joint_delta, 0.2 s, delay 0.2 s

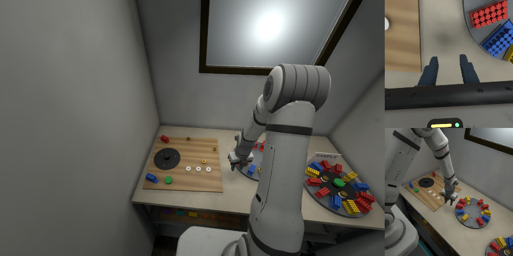R joints 4 33 125 -2 21 -18, 481 -34 102, 0 -1 -100, 26 -97 1, 37. Torso joints 589. Base. Camera 7 159 807, 73 7 -67, 10 -99 0

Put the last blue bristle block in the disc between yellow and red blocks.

R333489516518496481500 B500500500
